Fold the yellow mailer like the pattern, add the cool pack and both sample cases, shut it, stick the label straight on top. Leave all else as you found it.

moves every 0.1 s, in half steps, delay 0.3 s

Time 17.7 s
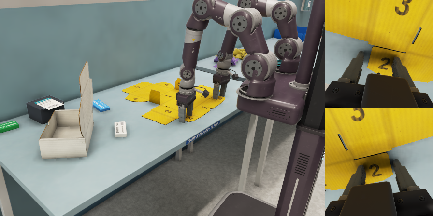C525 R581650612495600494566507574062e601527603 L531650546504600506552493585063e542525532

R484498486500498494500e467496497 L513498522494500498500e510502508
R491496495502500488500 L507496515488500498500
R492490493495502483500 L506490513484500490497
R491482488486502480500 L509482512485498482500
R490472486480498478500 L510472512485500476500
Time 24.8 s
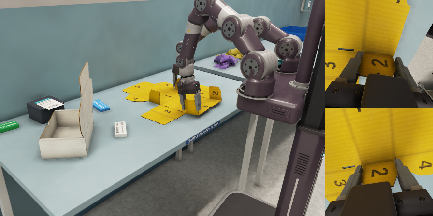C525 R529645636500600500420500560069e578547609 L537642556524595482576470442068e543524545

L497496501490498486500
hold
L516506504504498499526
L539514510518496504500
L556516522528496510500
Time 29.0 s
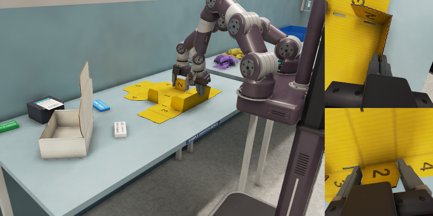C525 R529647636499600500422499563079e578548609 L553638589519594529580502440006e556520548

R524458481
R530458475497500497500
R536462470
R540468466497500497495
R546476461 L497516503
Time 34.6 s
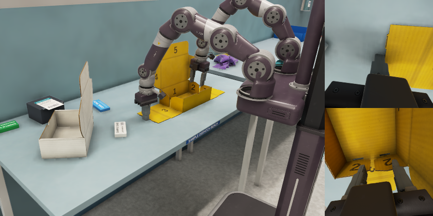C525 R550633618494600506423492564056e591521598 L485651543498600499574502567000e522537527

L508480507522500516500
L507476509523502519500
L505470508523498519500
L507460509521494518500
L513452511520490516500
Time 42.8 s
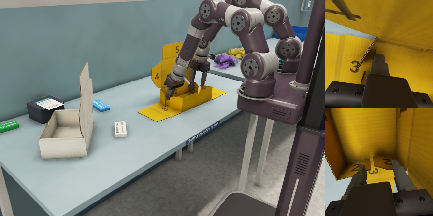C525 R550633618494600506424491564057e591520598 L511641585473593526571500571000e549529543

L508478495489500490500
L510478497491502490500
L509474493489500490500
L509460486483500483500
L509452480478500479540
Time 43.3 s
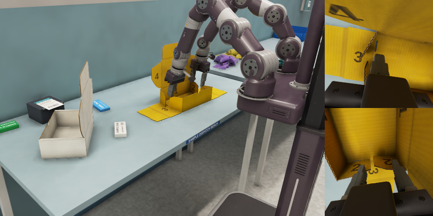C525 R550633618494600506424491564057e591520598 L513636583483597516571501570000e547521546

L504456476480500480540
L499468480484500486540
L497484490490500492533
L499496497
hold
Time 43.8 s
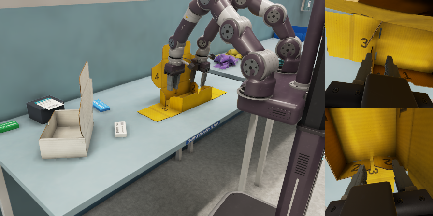C525 R550633618494600506424491564057e591520598 L515625577498600500571501570040e547517542

hold
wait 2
L470500477503502499500
L444502450503504497500
L431504437503504497500
L433506438503504497500
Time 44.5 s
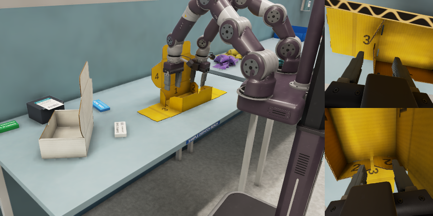C525 R550633618494600506424491564057e591520598 L513625575499600499572501570064e546517541

L436516441503506499500
L440530442503506499500
L448548449503504497500
L458564457503504497500
L473580473503504499500
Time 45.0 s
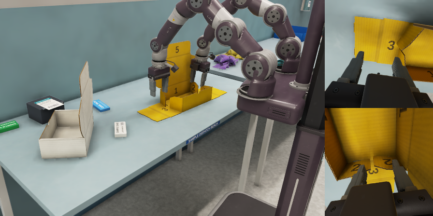C525 R550633618494600506424491564057e591520598 L496629559502600503575496566064e534521531

L490584488503504499500
L497566497
L501542503
L503524503
L501514503
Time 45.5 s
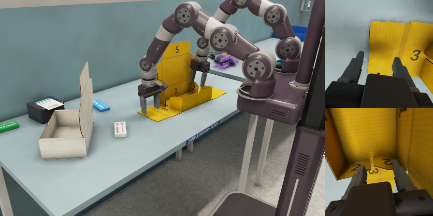C525 R550633618494600506424491564057e591520598 L489646552506600506577492564064e525532529

L499508502
hold
hold
L511504510
L521504518
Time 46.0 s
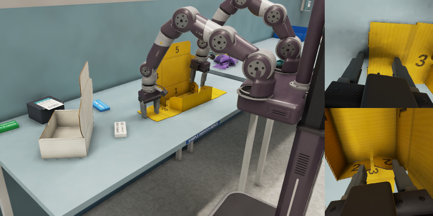C525 R550633618494600506424491564057e591520598 L489651552505600506577493564063e522537530

L519504518
hold
L508500507505502498500
L508494507511500500500
L507486509519500505500
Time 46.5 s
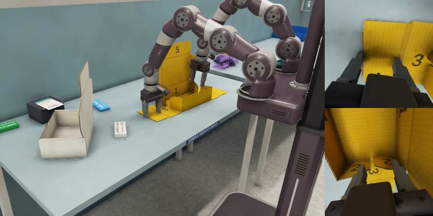C525 R550633618494600506424491564057e591520598 L492651554504600505577494564065e524536532

L507476509527498508500
L507468509530494511500
L507464511529488513500
L508458513526482511500
Re492514505 L509452516519478511500e523458489
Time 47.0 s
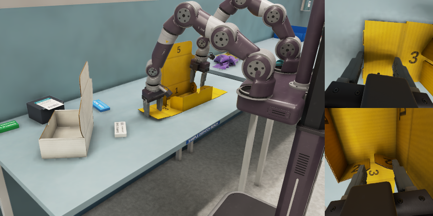C525 R550633618494600506424491564057e591520598 L493646555498597523576487564065e525530527

L516444521508484507500
L527438527497494503500
L533446531488504498500
L533458533483508494500
L530466530481508493500
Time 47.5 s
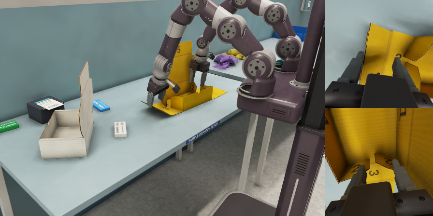C525 R550633618494600506423492564058e591520598 L496633559486593533568485572064e533518525

L520474520485506495500
L509484510491502497500
hold
hold
hold
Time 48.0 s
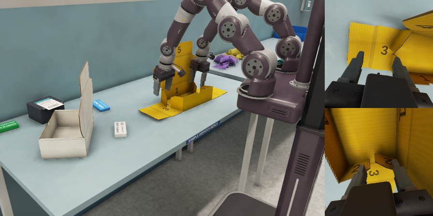C525 R550633618494600506423491564057e591520598 L502625565491597522571491570064e540513529

L475512476498502493474
L449522452496502488460
L434528440497502486460
L436528443497502486469
L442538447495502485500
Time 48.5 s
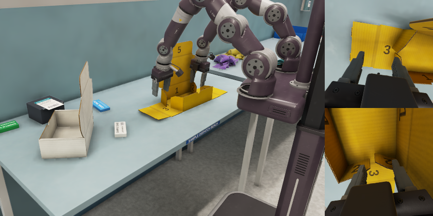C525 R550633618494600506423491564057e591520598 L497627560496598520571489569031e536516527

L452552455495502485500
L472570471495502485500
L490580488497502486500
L501566498496500492500
L504542501
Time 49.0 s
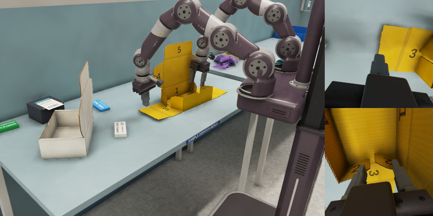C525 R550633618494600506424491564057e591520598 L483638548509598517570482569000e523528522

L503522503
L501514503
hold
hold
L511500510
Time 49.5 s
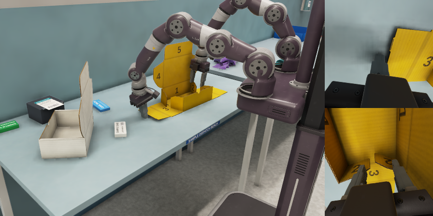C525 R550633618494600506424491564057e591520598 L483651547515598515570479569000e517542523

L519500518503500499500
L520498516510500489500
L512496509521500478500
L506494506527500473500
L508494507526500475500
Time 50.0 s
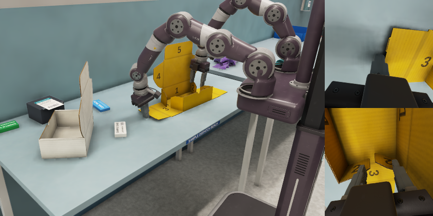C525 R550633618494600506424491564057e591520598 L485651549517597518569475568000e517541523

L507496505516500485500
hold
hold
hold
L506498502500500500500
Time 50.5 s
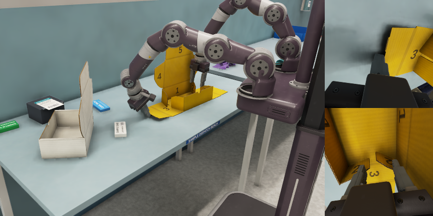C525 R550633618494600506424492564057e591521598 L486650550533588534563453562000e513548518

hold
hold
hold
R508518501 L507488509506498513500
R510518502 L510474512513494524500
R510520502 L516460514516490527500
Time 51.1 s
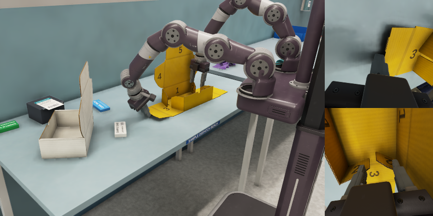C525 R550633618494600506423492564057e591521598 L486650550533588534563453562000e513548517

R511520500 L515452516515488524500
R510520502 L515452516510484519500
R512520502 L517456517505484510500
L523454519496492505500
R511520500 L527452525489500500500
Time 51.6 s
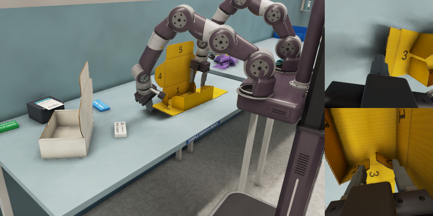C525 R551633619494600506423492564058e591520598 L489641553512588546566458562000e518534516

R513520500 L532448530485504499500
L535448534481506500500
R511522500 L537454534476510502500
R511522500 L537464533473510503500
R511522500 L534470529468508506500
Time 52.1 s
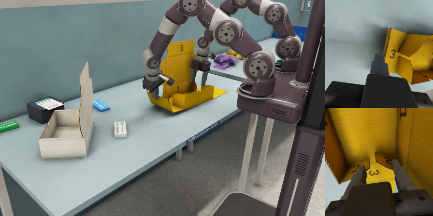C525 R552633620494600506423491564058e592520599 L496627559507592538565467568000e530518521

L530476528468504507500
L518484521478502507500
hold
hold
L500500500
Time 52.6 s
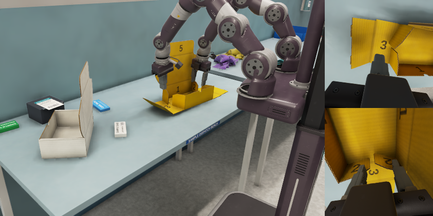C525 R552633620494600506423491564056e592520599 L504620566504599515571486570000e540513529

L495500496
L470502472
R509520499497500497506 L443506446
L433520431503500492500
R509520499495500496509 L438538437507500488500
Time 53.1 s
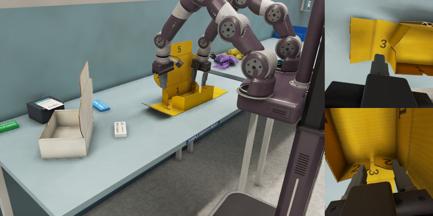C525 R552633620494600506423491564057e592520599 L503620565504599513571488569000e540513530

R508520501 L452562451510500484500
R508522501497500497506 L467580467511500483500
R508520501 L486592484511500481500
R509520499495500496507 L501594498509500482500
R509520499 L507570505506500489500
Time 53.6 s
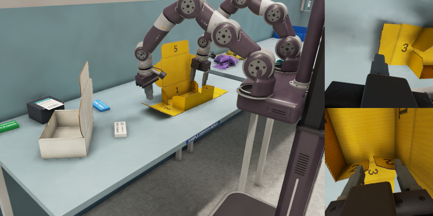C525 R551632621494600506423491564071e592520599 L488631550514597519569476568000e527523522

R509520499 L506538506
L503514503
hold
hold
hold
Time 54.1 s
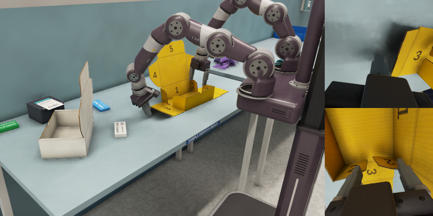C525 R551632621494600506423491563078e592520599 L487648549525594524566465567000e516542521

hold
L503498503
L505496504
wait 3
L511498510
L522494521
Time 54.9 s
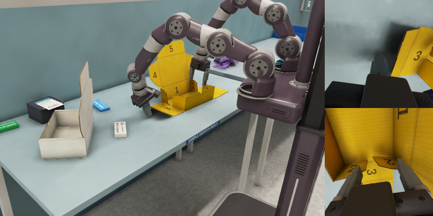C525 R551632621494600506423491563078e592520599 L488648549524594524566465567000e516541521

R511520500 L530470530497500503500
L533446533494500506500
L536436536490500509500
R511520500 L541440540487500512500
R513520500 L542444543483500517500
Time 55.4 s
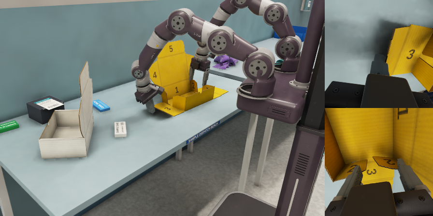C525 R551632621494600506423491563078e592520599 L492644554523595523567467567000e519538523

L540448542478500520500
L545448546475500521500
L550450550477500522530
L543458545486500514500
L534468536
